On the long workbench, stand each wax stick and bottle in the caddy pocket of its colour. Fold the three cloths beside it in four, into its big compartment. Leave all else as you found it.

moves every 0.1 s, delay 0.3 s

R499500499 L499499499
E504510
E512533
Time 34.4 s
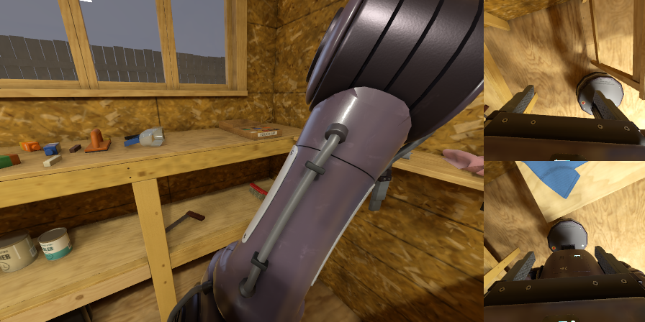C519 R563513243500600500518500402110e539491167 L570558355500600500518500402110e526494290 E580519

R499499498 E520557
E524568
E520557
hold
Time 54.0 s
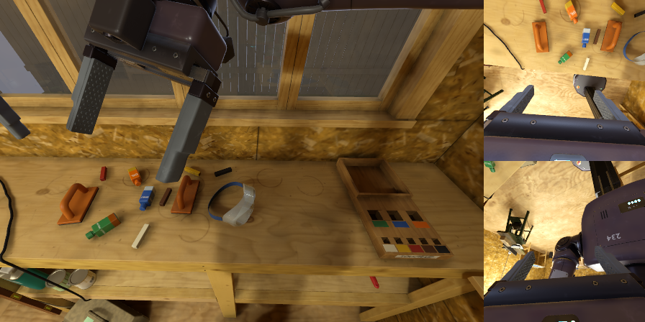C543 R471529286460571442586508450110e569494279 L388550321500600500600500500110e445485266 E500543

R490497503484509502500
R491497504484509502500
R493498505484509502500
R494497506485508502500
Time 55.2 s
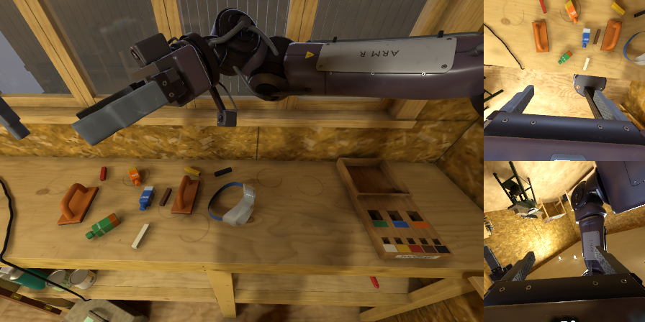C543 R459527294430517431561465429110e576515296 L388550321500600500600500500110e445485266 E500543

hold
L502499499
R503499498
R504499497
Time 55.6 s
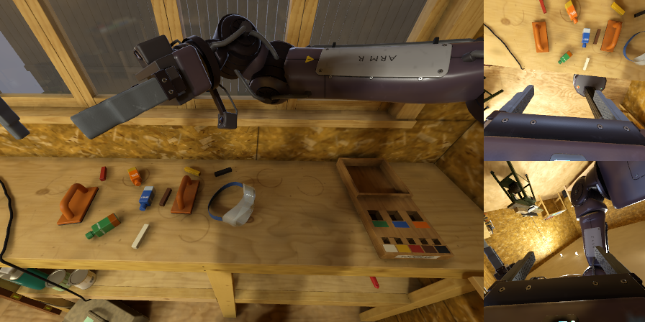C543 R459527295429516432560464429110e576515296 L388550321501600500600499500110e445485266 E500543

hold
hold
hold
R501500504493503501500
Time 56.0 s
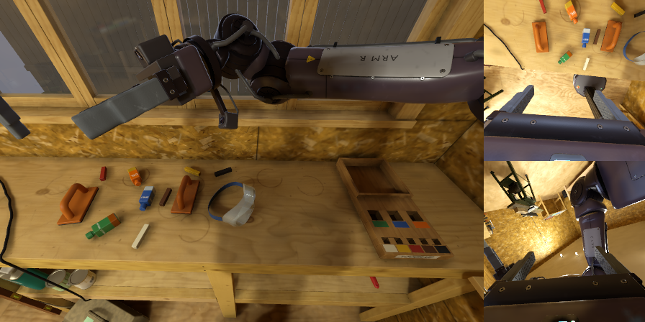C543 R459526294429516432560464429110e577515296 L389550321500600500600500500110e445485266 E500543

R502501511485506501500
R504502515482507500500
R505502516483507500500
R507503515483507500500
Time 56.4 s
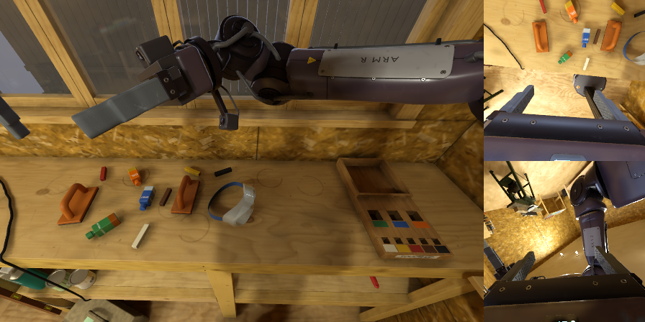C543 R459527295428513432559461429110e578516297 L388550321501600500600499500110e445485266 E500543

R508505514483506500500
R509506516483506500500
R510507517483506500500
R512509518483505501500
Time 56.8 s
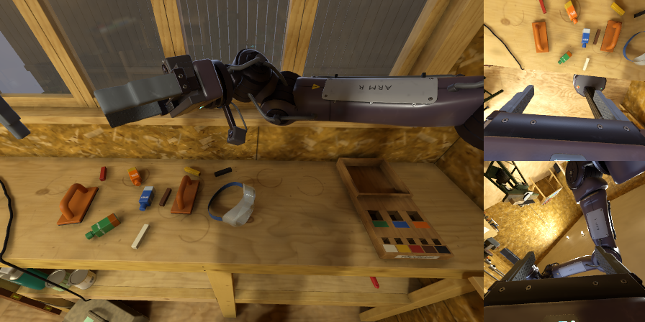C543 R461528303421496439552442437110e583525299 L388550321500600500600500500110e445485266 E500543

R515511518483505501500e511521501
R516512518483506501500
R517513518483505501500
R520516518483505501500
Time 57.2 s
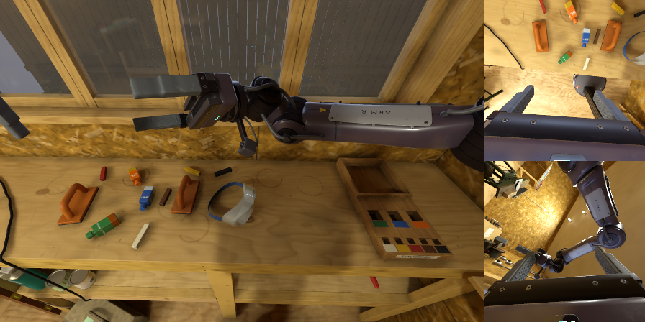C543 R465531311416480450547427450110e589535300 L388550321501600500600499500110e445485266 E500543

R521517517483505501500
R522519517483505501500
R524521517483505501500
R526523516483506501500e517518490
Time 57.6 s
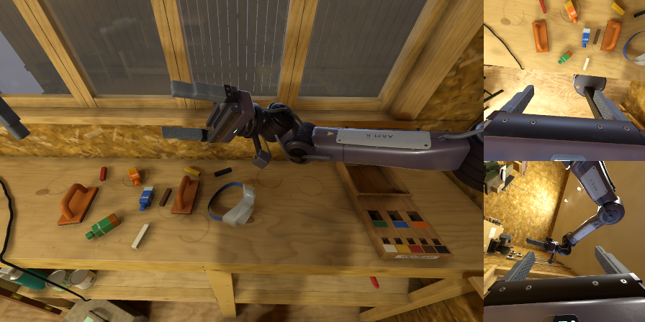C543 R472538320413467464545417467110e595544299 L388550321501600500600499500110e445485266 E500543

R527525514483506502500e515517489
R528527512483505502500
R530529511483506501500
R532531509483506501500
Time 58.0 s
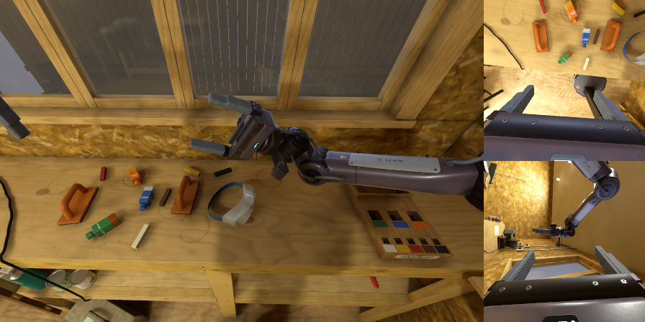C543 R483548328411459482544411487110e603553294 L388550321501600500600499500110e445485266 E500543

R533532507483506502500
R534533504483506502500
R535535502483506501500e515510479
R535536499484506500500e516507477
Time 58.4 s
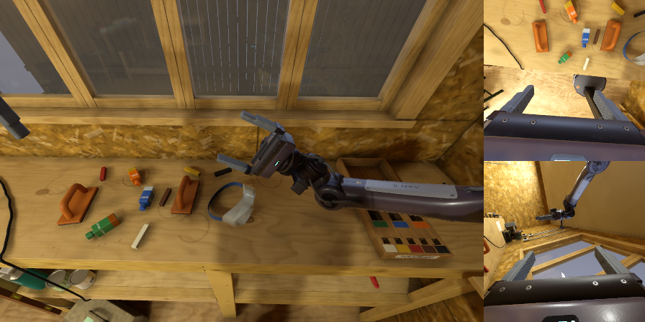C543 R496561334411454502546411507110e611560286 L388550321501600500600499500110e444485266 E500543

R536536496484507500500e515505476
R537536492484507500500
R536536489484506500500
R534533487485506500500
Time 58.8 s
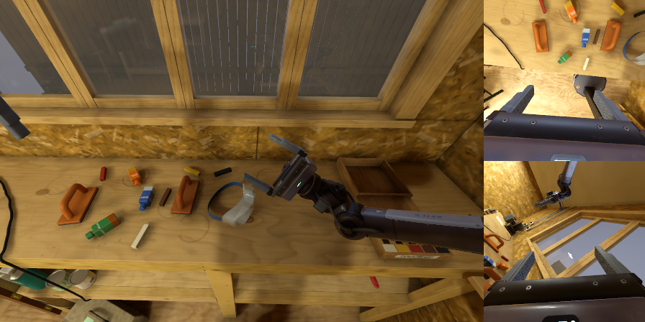C543 R511577335413456522549416525110e619565276 L388550321500600500600500500110e444485266 E500543

R532530486486506499500e512501469
R526525486488504499500
R519519487491503499500
R512512491494502500500
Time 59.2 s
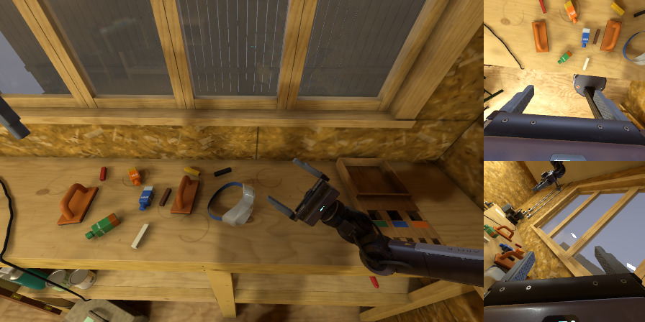C543 R527593331416464541552425540110e626566263 L388549321500600500600500500110e444485267 E500543

R507507495497502500500
R503503497499501500500
hold
hold
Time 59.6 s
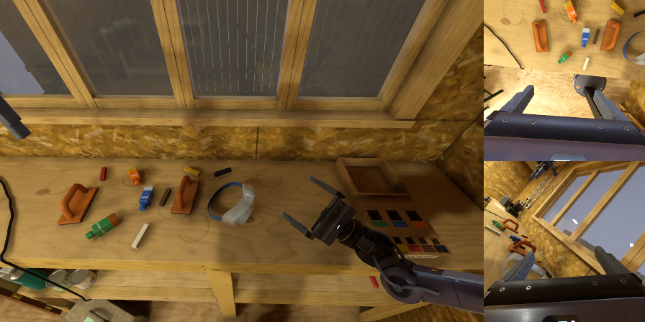C543 R537602327419471550554431548110e629565254 L388550322500600500600500500110e444485267 E500543

hold
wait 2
R498499500
hold
hold
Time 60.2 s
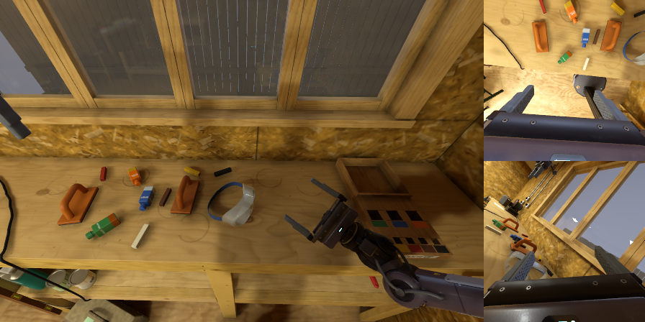C543 R538603326419472551554431548110e629565253 L388550322500600500600500500110e444485267 E500543

R499499499
hold
hold
R500495498e500495501 L500496498e498497501
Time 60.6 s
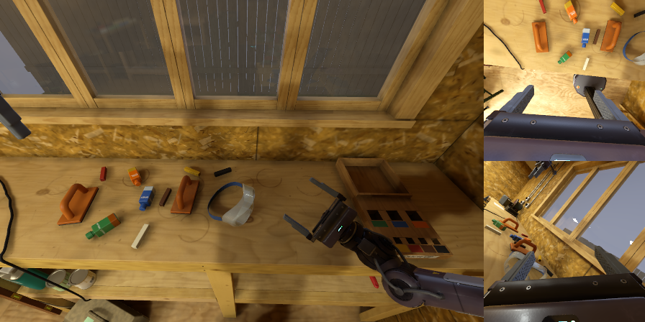C543 R537603326419472551554431548110e629565253 L388550322500600500600500500110e444485267 E500543

R500487498e500488501 L499488498e498489501
R500480499e500481500 L499480498e498482501
R499477499e500478500 L499477498e497479500
R499477498e500478500 L500478498e497479500
R499481498e499481503 L500482499e500481503
